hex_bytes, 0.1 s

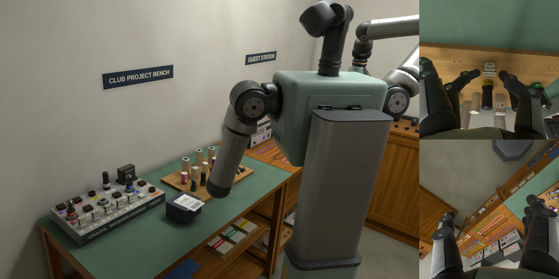R 654 344 1365, 0 100 0, -99 0 -14, 126, tips 0 -75 145, 23 74 147, 0 74 147, -23 74 147. L 98 789 1381, -20 96 17, -66 0 -76, 33, tips 0 27 144, 23 -100 132, 0 -24 146, -23 -102 130. Base. Camera 845, 1 38 92, 100 -4 0

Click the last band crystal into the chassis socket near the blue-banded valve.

80080080080080080000080080080080080080080080080080080080080380081A800800800C9180082181B8007F17F68007AA8258007F27EF800800800
